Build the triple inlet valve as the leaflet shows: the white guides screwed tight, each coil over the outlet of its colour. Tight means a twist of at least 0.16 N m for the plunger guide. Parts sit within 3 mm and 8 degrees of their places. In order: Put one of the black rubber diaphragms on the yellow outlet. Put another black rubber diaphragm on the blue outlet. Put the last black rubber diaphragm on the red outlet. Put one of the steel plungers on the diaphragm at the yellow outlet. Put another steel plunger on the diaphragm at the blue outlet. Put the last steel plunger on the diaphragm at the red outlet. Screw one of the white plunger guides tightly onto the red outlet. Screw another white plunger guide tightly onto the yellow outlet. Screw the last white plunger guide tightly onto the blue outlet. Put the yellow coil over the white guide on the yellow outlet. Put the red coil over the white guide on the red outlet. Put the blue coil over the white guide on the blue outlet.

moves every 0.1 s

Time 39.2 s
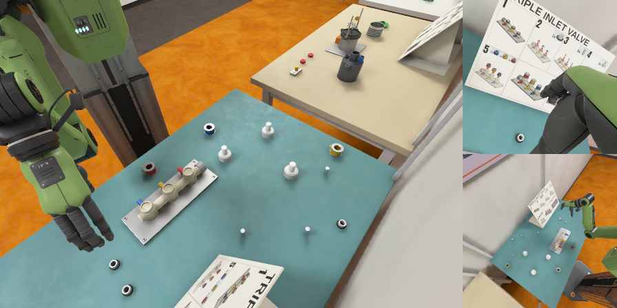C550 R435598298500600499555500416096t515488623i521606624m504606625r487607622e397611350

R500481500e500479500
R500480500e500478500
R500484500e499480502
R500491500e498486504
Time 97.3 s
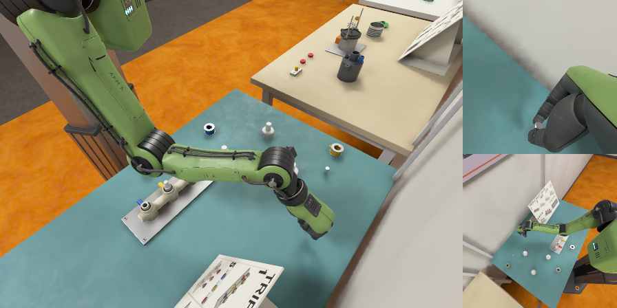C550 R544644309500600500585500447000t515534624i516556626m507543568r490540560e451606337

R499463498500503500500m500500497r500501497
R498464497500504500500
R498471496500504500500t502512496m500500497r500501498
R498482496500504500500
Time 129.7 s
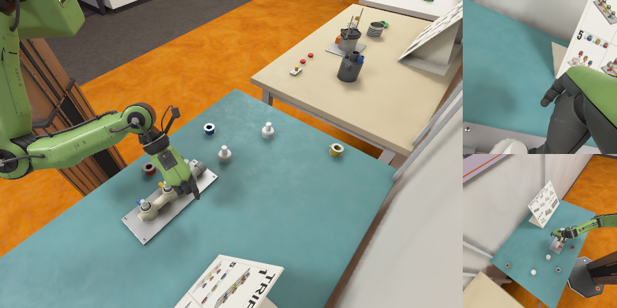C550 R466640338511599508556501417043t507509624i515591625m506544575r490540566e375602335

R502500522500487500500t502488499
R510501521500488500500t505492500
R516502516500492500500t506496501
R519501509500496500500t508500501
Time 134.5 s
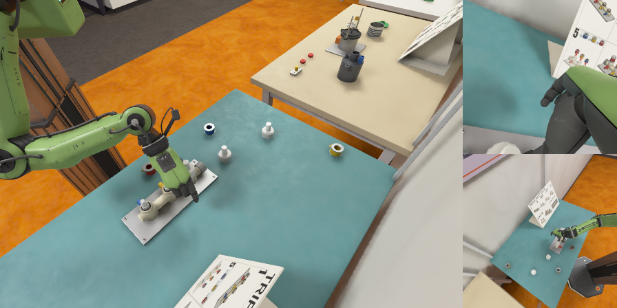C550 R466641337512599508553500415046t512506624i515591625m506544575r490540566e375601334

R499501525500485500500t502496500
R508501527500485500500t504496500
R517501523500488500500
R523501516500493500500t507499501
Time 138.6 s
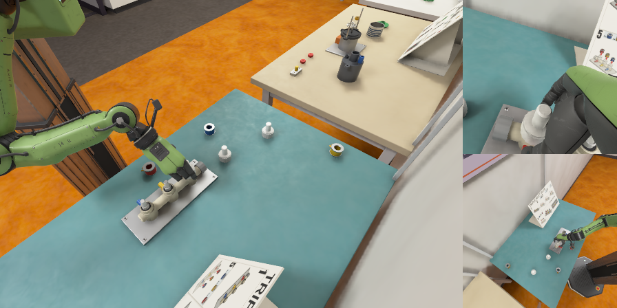C550 R463641351523595521566500425034t515512624i515579625m506544575r490540566e365601336

Rt500504500i500495500
Rt500504500i500495500
Rt500504500i500495500
Rt500504500i500501500
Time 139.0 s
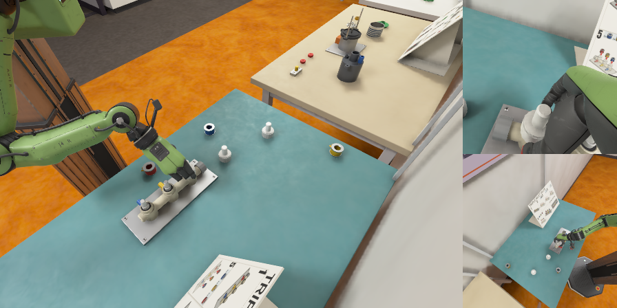C550 R463641351523595521566500425027t515517624i515575625m506544574r490540566e365601336

Rt500504500i500501500
Rt500504500
Rt500504500
Rt500501500
Rt500503500i500496500m500500499
Rt501507499i501491499m500500497r500500498
Rt501511498i501488498r500500497
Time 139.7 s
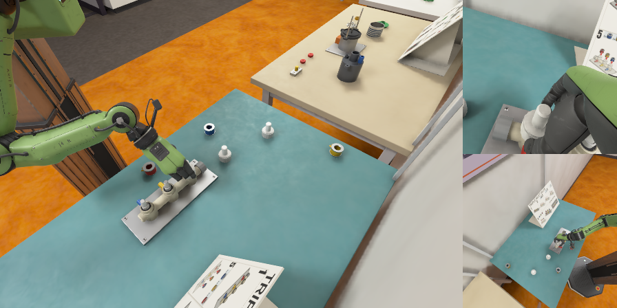C550 R463641351523595521566500425023t515522624i515574625m506544572r490541565e365601336

Rm500500497r500500497
Rt500512498i501488498m500500497r500500497
Rm500500497r500500497
Rm500500497r500500497
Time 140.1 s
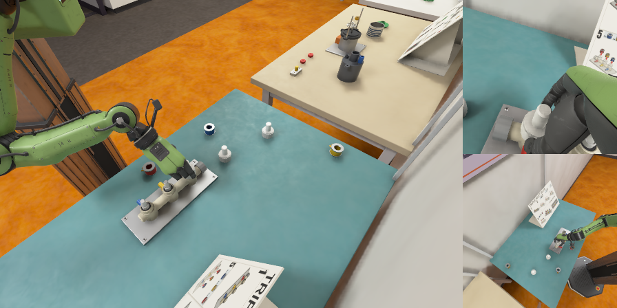C550 R463641351523595521566500425022t515522624i515574625m506544569r490541561e365601336

Rt500508499i500492499m500500497r500500497
Rt500505499i500495499m500500497r500501498
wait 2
Rm500500501r500500501
hold
Rt500506499
Ri501494499
hold
Rt500507499m500500499r500501499
Rt500506499m500500501r500500501
Rt500496500i500504500m500500503r500499502
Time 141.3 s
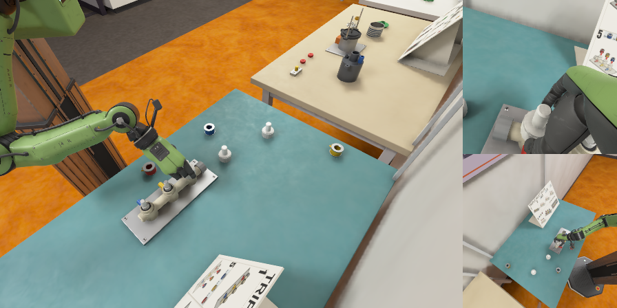C550 R463641351523595521566500425023t515522624i515574625m506544566r490542559e365601336

Rt498495500i502505500r500499503
Rt491497500i508503500m500500503r500500503
Rt484502500i515497500m500500502
Rt482507500i518493500m500500502r500500502
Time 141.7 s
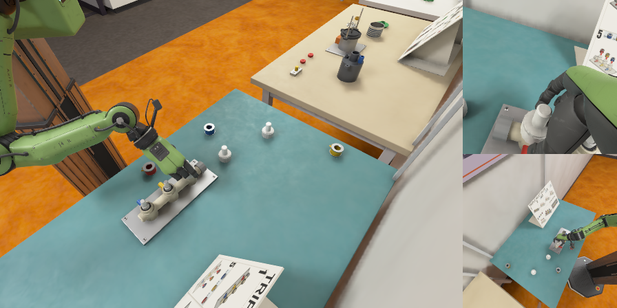C550 R463641351523595521566500425028t506518625i524578625m506544570r490541562e365601336

Rt488509500i512491500m500500502
Rt498511500i503491499r500500502
Rt506513500i495488498
Rt509514499i492487497m500500501
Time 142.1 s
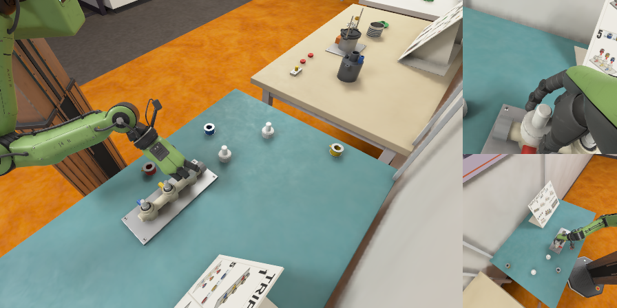C550 R463641351523595521566500425011t496529625i534567625m506544572r490541565e365601336

Rt511508500i494491498
Ri494492498
Rt512507500i493492498
Rt513507499i491493498
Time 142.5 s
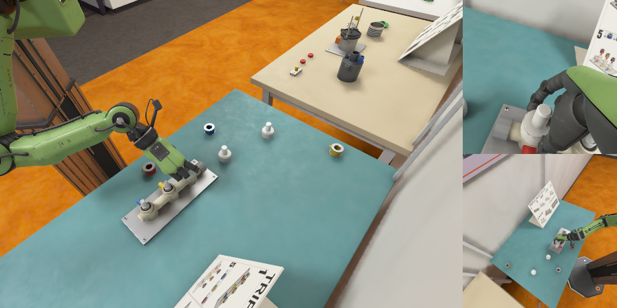C550 R463641351523595521566500425013t498528625i531567625m506544573r490541565e365601336

Rt515508498i490493497r500500501
Rt516509498i490492498m500500501
Rt517510498i491491498
Rt517511498i492490498
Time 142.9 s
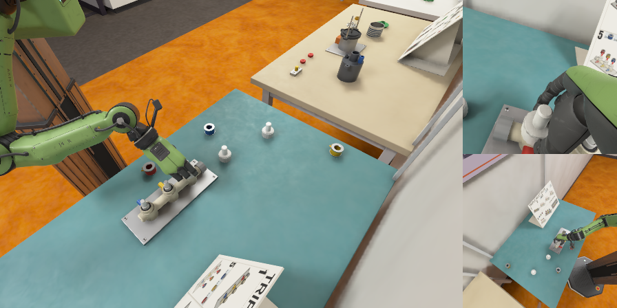C550 R464641351523595520566500425019t504524624i521572625m506544574r490541566e365601336

hold
Rt511498500i496502500
Rt509494500i498506500
hold
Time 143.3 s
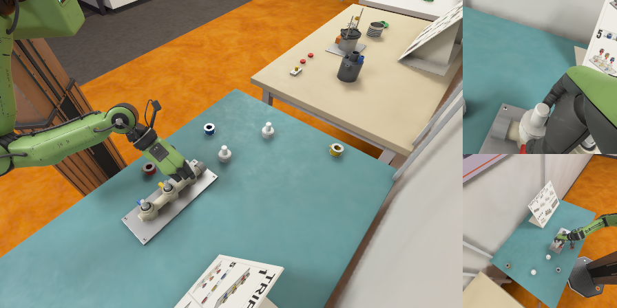C550 R463641350523595520566500425024t516520624i514576625m506544574r490541566e365600336

Rt496497500i504504500
Rt485501500i513499500
Rt479506500i519494500
Rt482508499i517491499
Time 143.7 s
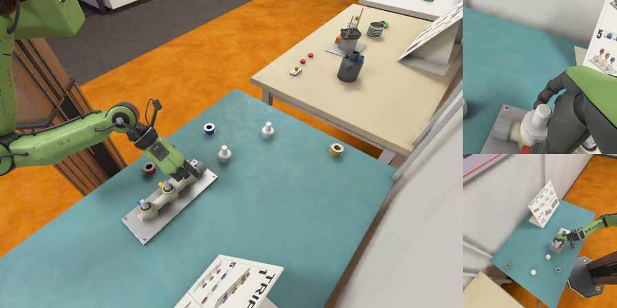C550 R463641351523595521566500425026t502519625i527577626m506544574r490541566e365601336

Rt492510499i507491499
Rt503512500i498489499
Rt509514500i493487498
Rt511509501
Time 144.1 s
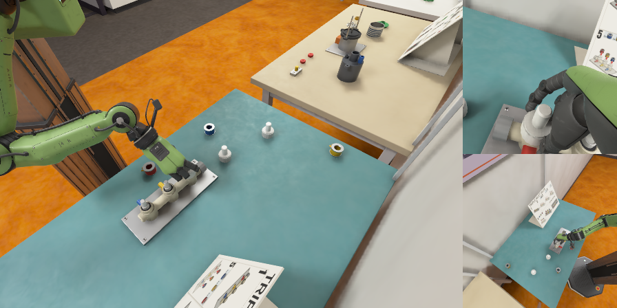C550 R463641351523595521566500425011t496529624i534567625m506544574r490541566e365601336

Rt511508501i493491498
Rt512508500i493492498
Rt513507499i491492497
Rt515507498i490492497
Rt516508498i490492497
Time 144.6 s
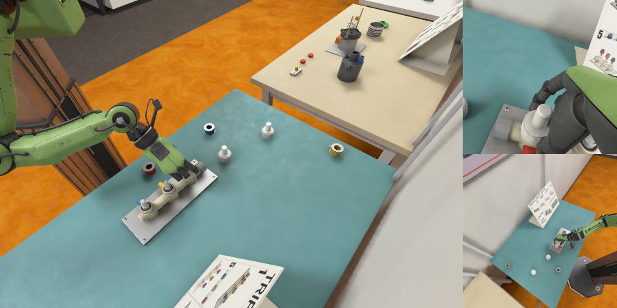C550 R464641351523595521566500425015t500527624i527570625m506544574r490541566e365601336

Rt517509498i491491497
Rt517510498i492490498
Rt516511498i494489498
Rt511510498
